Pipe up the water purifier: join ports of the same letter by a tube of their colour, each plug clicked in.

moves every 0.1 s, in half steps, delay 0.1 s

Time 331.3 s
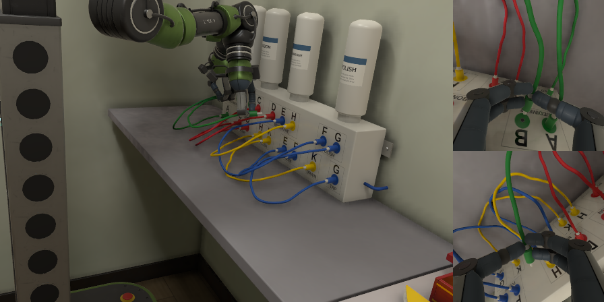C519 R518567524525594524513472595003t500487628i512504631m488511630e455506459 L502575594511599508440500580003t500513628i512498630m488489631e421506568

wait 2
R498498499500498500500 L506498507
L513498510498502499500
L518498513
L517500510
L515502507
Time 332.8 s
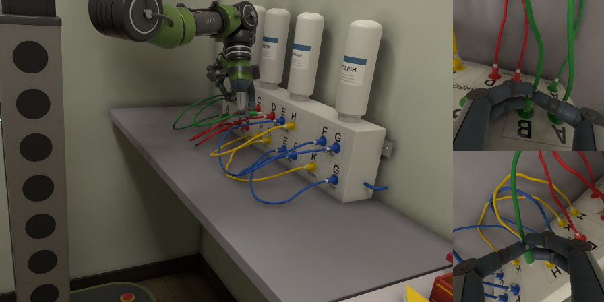C519 R518566524524594524513472595003t500487628i512504631m488511630e455506459 L508575598511599507441501581003t500513628i512498630m488489631e428505569

L527494513t500488493m500511494
L522496510500508500500
L520494509500514500500
L519496511500514500500
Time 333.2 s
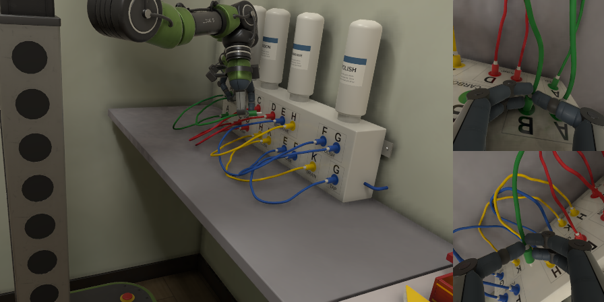C519 R518566524525594524512472595003t500487628i512504631m488511630e455506459 L510575599510599506442501581003t500513628i512498630m488489631e430505569

L518496508501508498500
L509498504502496496500
L501498498502488496500
L495498496501488498500
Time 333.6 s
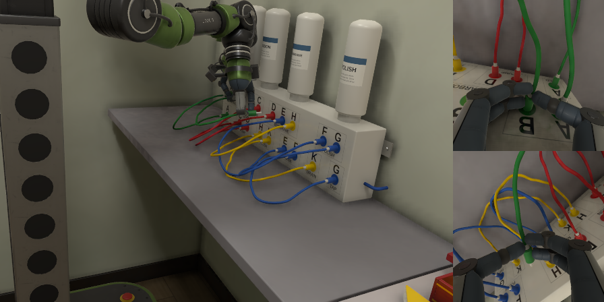C519 R517566524525594524512472595003t500487628i512504631m488511630e455506459 L510575599511599506445501584002t500513628i512497630m488489631e430505569

L491498496
hold
L493498497
Lt500492495i500507496m500508495
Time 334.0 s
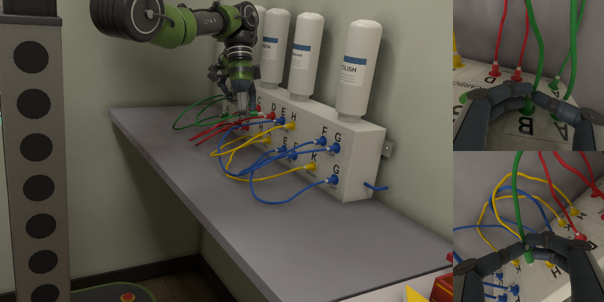C519 R518567524524594524513473595003t500487628i512504631m488511630e455506459 L509575599511599507441501581002t500513628i512497630m488489631e429505569

hold
Lt500490494i500508495m500509494
Lt500489494i500509495m500510494
Lt500491495i500507496m500508495
Lt500498498i500497498m500501497
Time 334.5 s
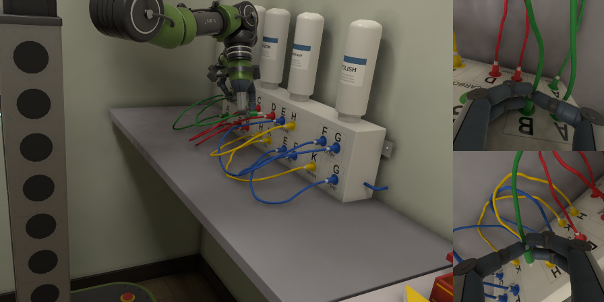C519 R518567524524594524513472595003t500487628i512504631m488511630e455506458 L509575599511599507441501581002t500512628i512497630m488489631e429505569

L495494497t500507501i500486500m500493499
L493490497t500510502i500482501m500490500
R497500503 L488482497499500497500t500511502i500484500m500490500
R497500507502498501500 L484474497499498497500t500506501i500491500m500494500
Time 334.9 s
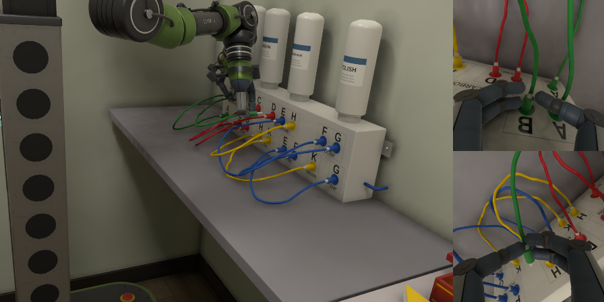C519 R518566524524594524513472595003t500487628i512504631m488511630e455506458 L509574598511599507441501581018t500519629i512484630m488483630e428505569

R494500522502494501500 L471466500495496496500t500502500i500497500m500498500
R492498541502488501500 L457464502493490497500
R488498565501482503500 L441466508487484494500t500499500
R485498590502474505500 L428474517485478491500
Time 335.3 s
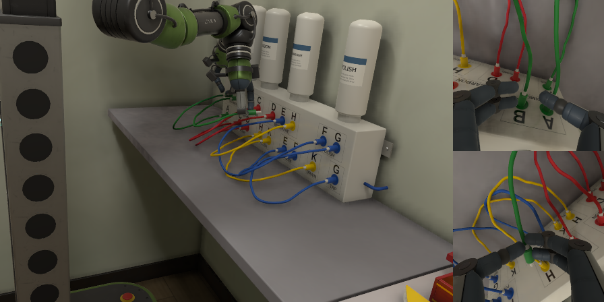C519 R517567528523594526509472595003t500487628i512504631m488511630e456506460 L504569598513599504438505579027t500523629i512479630m488479630e423506569

R483498609500470504500 L420484525482474487500
R481498621497466505500 L420494531481470484500
R483498627493464506500 L423500533481470484500
R491498630489464506500 L425504534483470484500
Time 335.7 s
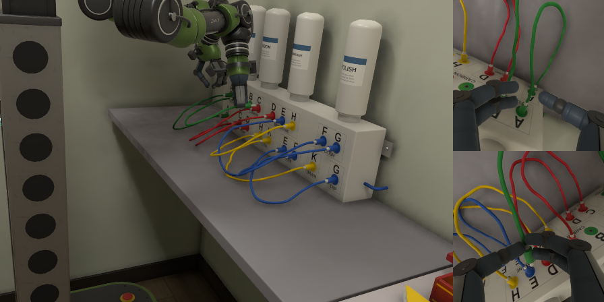C519 R514567546516595528493473596003t500487628i512504631m488511630e463507469 L491567602520598497428517567026t500522629i512479630m488479630e412507567

R495500625483466503500t500507496i500494496m500495497 L428506531483472484500
R494502618478470501500t500505498i500495497m500496498 L434506529485474484500
R490508603474472499500t500507496i500494496m500495497 L441506523487476485500
R485516585473476496500t500506497i500495497m500495498 L449504520491480487500
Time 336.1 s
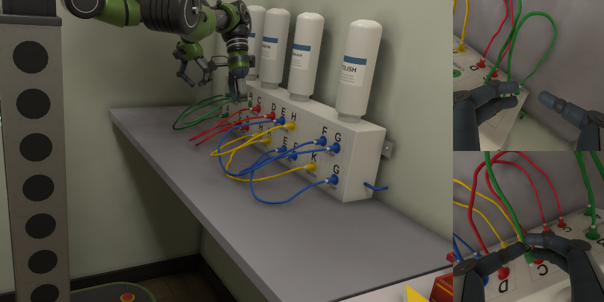C519 R513567567509597520475482595003t500487628i512504631m488511630e471504489 L480568607531595491421530553026t500522629i512479630m488479630e402506562

R482524562476482495500i500494496m500495497 L460504515493484490500
R481528542480488495500t500508496i500493496m500494497 L471502511494490493500
R485528524486492498500t500507496i500494496 L482500505497494497500
R492522512492496498500t500506497i500495497m500495498 L490500502499496497500
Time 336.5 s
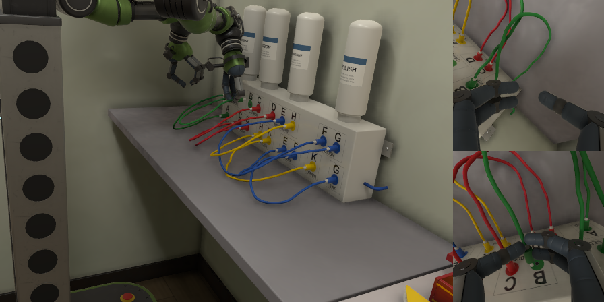C519 R510571577510599509466495594003t500487628i512503631m488511630e474498507 L474568610536593490419537545026t500522629i512479630m488479630e398505557

R498516504t500505498
hold
hold
hold
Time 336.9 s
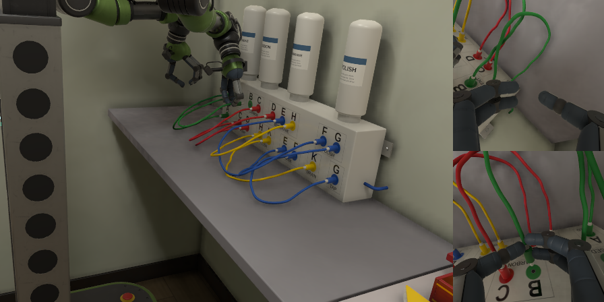C519 R510574578511599505464499593003t500487629i512503631m488511631e475495512 L473568611538592490418538543026t500522629i512479630m488479630e398505556

hold
hold
hold
R500498496 L500498496
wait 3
R506498501501502498500
